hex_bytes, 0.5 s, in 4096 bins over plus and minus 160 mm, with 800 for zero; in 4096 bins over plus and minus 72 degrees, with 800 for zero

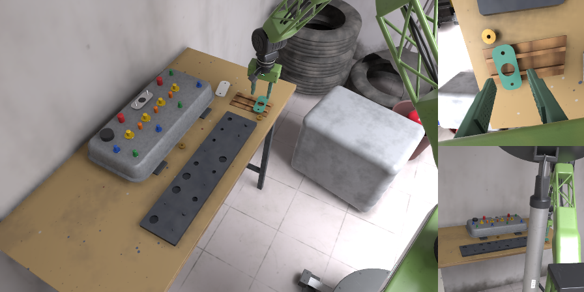R 162 870 966, -2 100 -2, -93 -1 37, 50. Camera 933, 0 77 63, 100 0 0

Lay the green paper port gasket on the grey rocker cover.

7FA7D68727FF7E97F884E
